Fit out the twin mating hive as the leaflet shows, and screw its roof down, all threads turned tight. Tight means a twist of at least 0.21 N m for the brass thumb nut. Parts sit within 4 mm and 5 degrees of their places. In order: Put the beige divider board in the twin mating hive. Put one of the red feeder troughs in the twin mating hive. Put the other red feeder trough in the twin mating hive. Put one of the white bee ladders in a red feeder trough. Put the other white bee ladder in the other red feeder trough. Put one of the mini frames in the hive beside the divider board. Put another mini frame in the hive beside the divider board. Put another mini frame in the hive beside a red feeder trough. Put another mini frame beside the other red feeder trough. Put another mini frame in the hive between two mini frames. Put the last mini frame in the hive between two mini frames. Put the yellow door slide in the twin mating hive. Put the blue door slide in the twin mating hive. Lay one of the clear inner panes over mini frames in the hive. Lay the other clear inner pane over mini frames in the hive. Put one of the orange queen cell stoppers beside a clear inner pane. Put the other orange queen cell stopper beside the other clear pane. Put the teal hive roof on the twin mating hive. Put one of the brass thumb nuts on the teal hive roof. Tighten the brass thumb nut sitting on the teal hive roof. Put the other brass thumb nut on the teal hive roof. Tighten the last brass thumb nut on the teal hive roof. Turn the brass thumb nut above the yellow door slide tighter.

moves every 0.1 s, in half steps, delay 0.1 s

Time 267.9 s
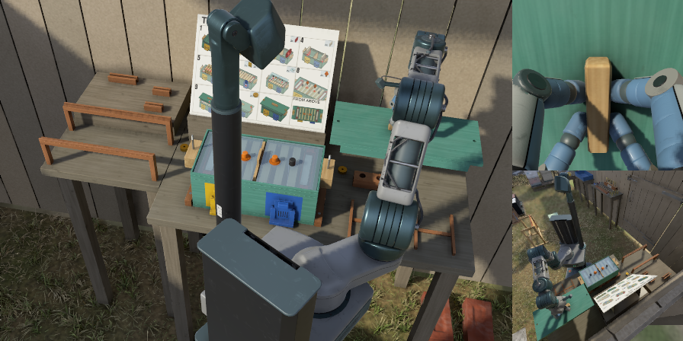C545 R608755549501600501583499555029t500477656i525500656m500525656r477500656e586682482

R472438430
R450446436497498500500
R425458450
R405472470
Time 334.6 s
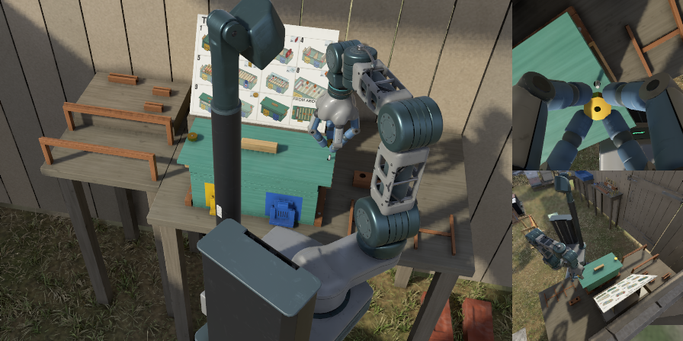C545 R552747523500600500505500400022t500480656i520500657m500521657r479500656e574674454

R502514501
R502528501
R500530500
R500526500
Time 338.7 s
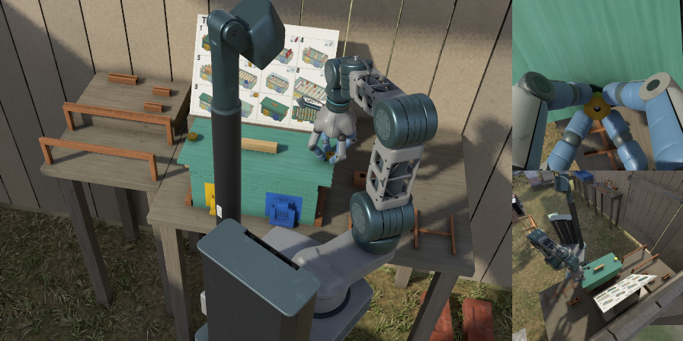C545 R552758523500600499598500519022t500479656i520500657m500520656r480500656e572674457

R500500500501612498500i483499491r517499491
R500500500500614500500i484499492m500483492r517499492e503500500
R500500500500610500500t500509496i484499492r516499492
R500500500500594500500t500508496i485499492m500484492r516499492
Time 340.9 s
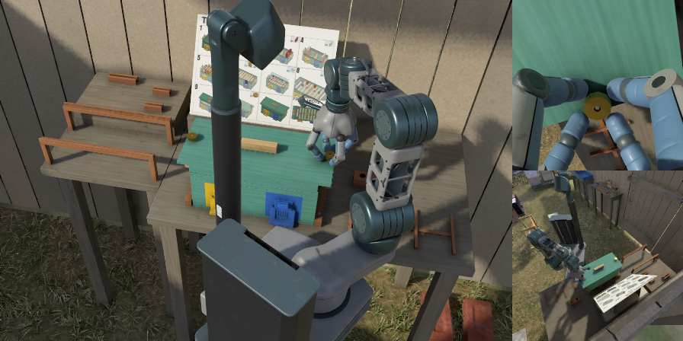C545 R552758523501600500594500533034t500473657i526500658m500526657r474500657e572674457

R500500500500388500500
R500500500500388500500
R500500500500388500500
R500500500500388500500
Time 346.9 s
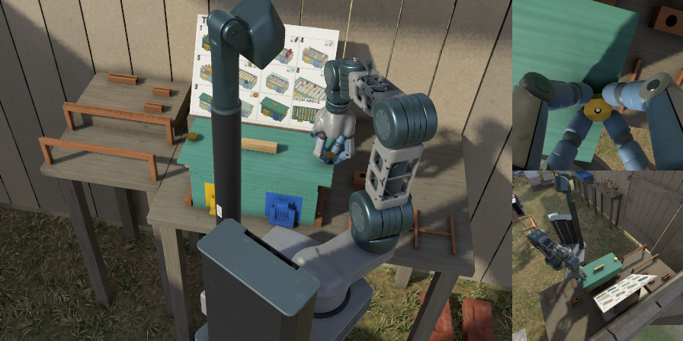C545 R552759523500600500568500426022t500480656i520500656m500521656r480500656e572674457

R501498498500542500500
hold
hold
Rt500510495i484500492m501483491r515500492
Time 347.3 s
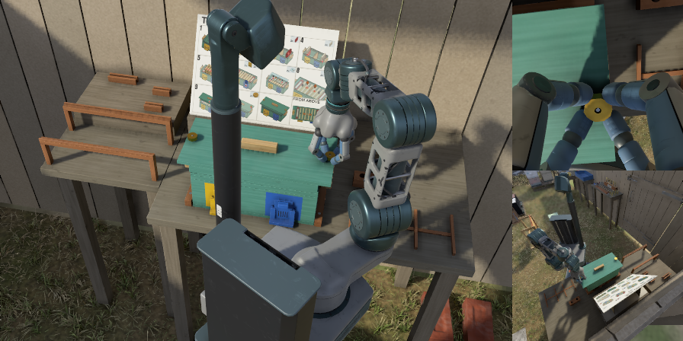C545 R552759523500600500547500411022t500480656i520500656m500521656r480500656e572674456

Rt500508496i487500494m500487493r512500494
R500498500500498500500t500503499i496500498m500495498r504500498
R500498500500492500500t500499500i501500500m500501500r499500500
R500498500500468500500t500497500i503500500m500503500r497500500
R501498498500442500500t500495500i505500500m500505500r495500500
R500498500500416500500t500493500i507500500m500506500r493500500
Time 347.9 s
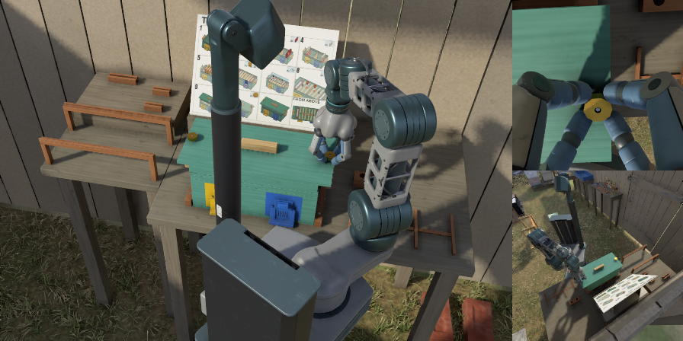C545 R552758523500600500555500417026t500478657i522500657m500523657r478500656e572674457

R500500500500398500500m500504501r495500501
R500500500500390500500t500497501
R500500500500388500500m500501501
R500500500500388500500
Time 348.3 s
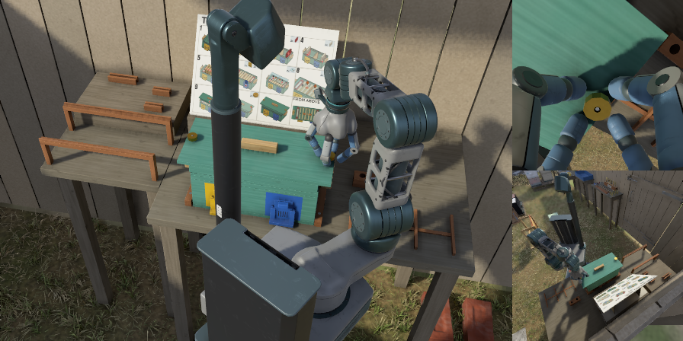C545 R552758523500600500596500472038t500471657i528500657m500528657r472500657e572674456

R500500500500388500500i500500501
R500500500499388502500
R500500500499388502500
R500500500500388500500
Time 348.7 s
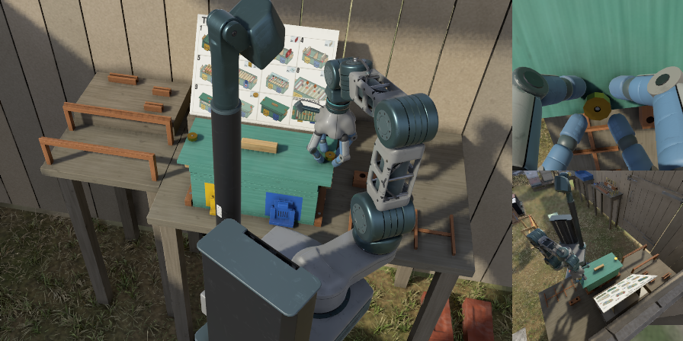C545 R552758523500600500586500552039t500471658i529500658m500529658r471500657e572674457

R498500499500388500500
R500500500500388500500
R500500500500388500500
R500500500500388500500
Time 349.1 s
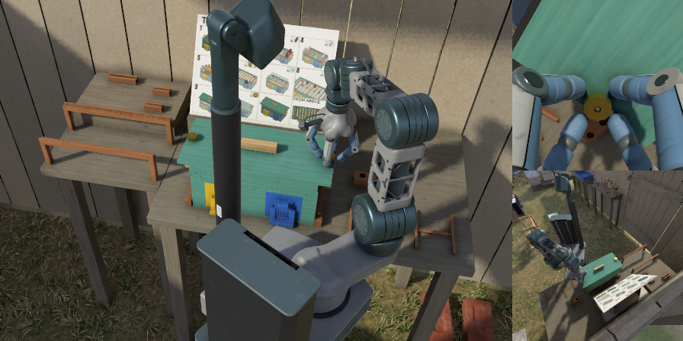C545 R552758523500600500520500598039t500471658i529500658m500529658r471500657e573674457

R500500500500388500500
R500500500500388500500
R500500500500388500500
R500500500500388500500
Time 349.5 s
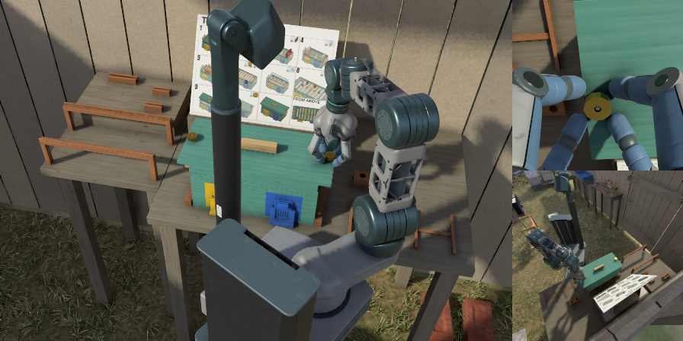C545 R552758523500600500441500581039t500471658i529500658m500529658r471500657e573674457

R500500500500388500500
R500500500500388500500
R500500500500388500500
R500500500500388500500
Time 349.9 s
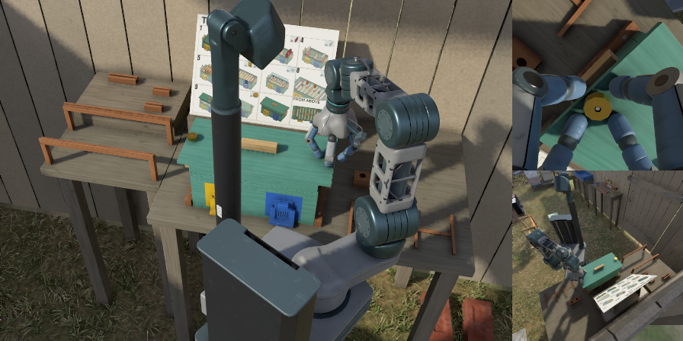C545 R552758523500600500401500512039t500471658i529500658m500529658r471500657e573674457

R500500500500388500500
R500500500500388500500
R500500500502388501500
R500500500502388501500
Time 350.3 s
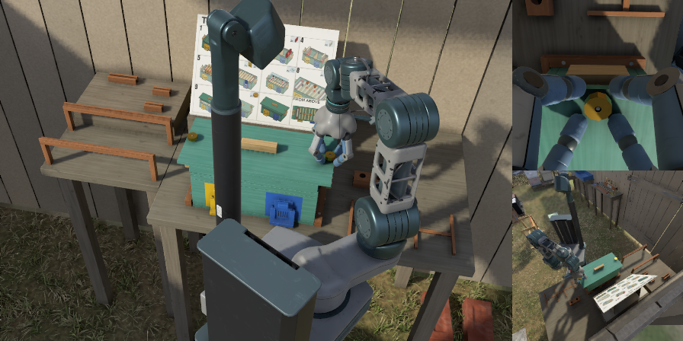C545 R552758523500600499424500435039t500471658i529500658m500529658r471500657e573674457

R500500500500390500500
R500500500500406500500
R500500500500426500500
R500500500500458500500
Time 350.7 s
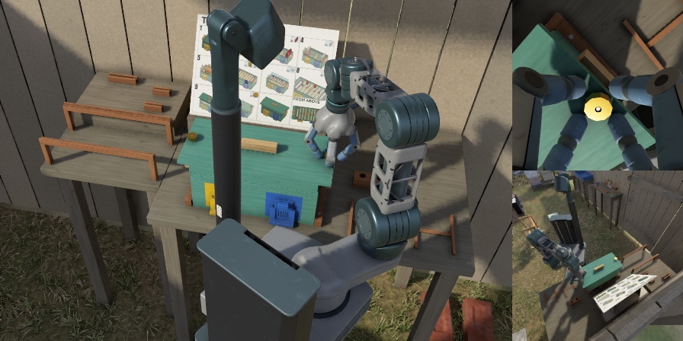C545 R552758523500600500492500400039t500471658i529500658m500529658r471500657e573674457

hold
hold
hold
Rt500505500i494500500m500494500r505500500
hold
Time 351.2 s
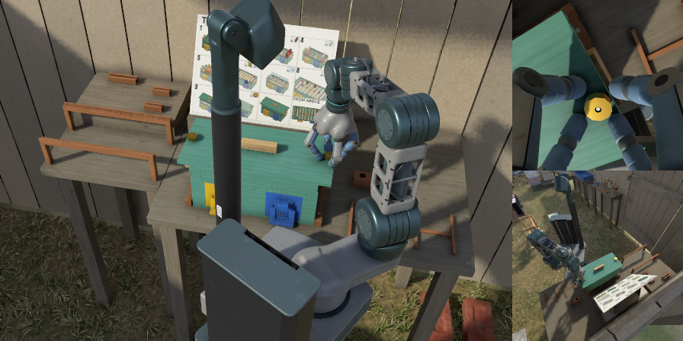C545 R552758523500600500510500401039t500471658i529500658m500529658r471500657e573674457

R501500498500502500500t500506500i494500500m500494500r505500500
R501500498500508500500t500505500i495500500m500495500r505500500
R500500500500526500500t500503499i495500498m500495498r504500499
R500500500500546500500t500507497i488500495m500489495r511500496
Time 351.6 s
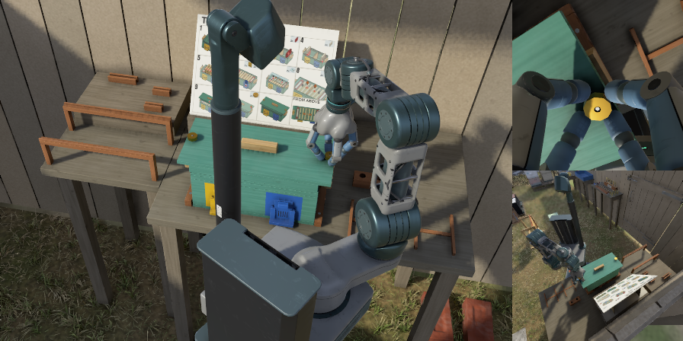C545 R552758523500600500508500400026t500478658i522500658m500522658r477500657e573674457

R500500500500576500500t500509495i485500492m500485492r514500493
R500500500500600500500t500508496i487500494m500487494r512500494
R500498500500610500500t500507497i488500495m500488495r511500495
R500498500500612500500t500508497i487500494m500487494r512500494
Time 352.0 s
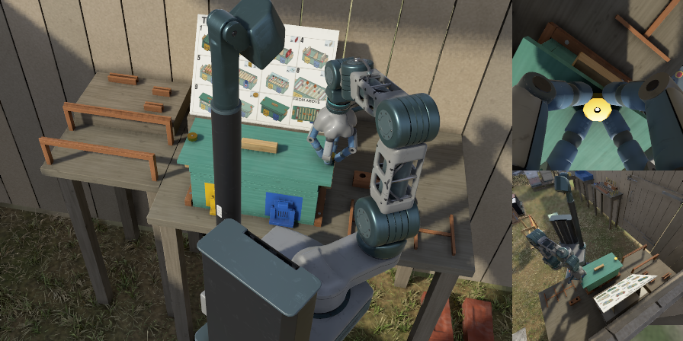C545 R552758523500600500457500410022t500480657i520500657m500521657r479500657e573674457

R500498500500614500500t500508496i486500493m500485493r514500493
R499498502498614499500r513500494
R499498502498614499500m500486493
R500498500500614500500e504502501
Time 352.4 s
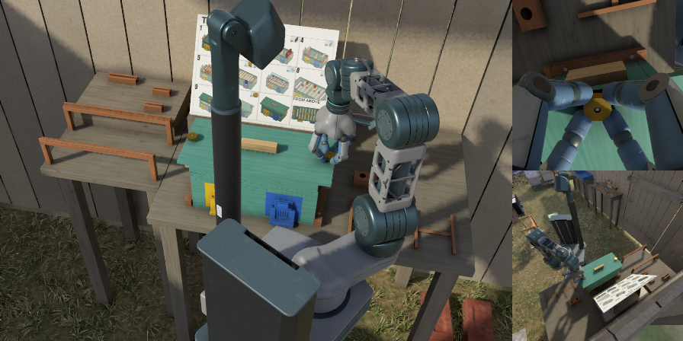C545 R552758523500600500404500471022t500480656i520500657m500521657r479500657e573674457

R500498500501614498500
R500498500501614498500t500509496i485500493m500485493r514500493
R499498502500614500500i485500492m500484492
R502498501500612500500
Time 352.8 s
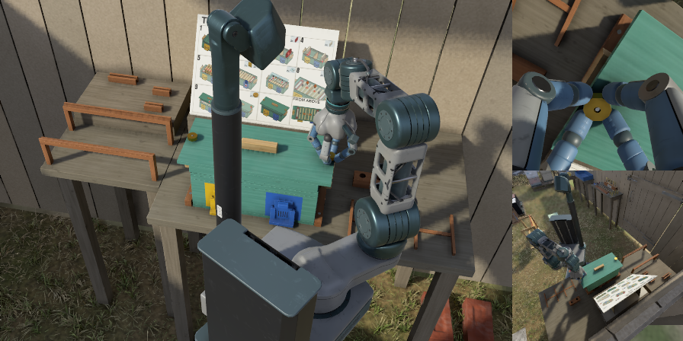C545 R552758523500600500415501552022t500479656i520500657m500520657r479500657e573674457

R502498501500612500500r515500493
R500498500500614500500
R500498500500614500500
R500498500500614500500
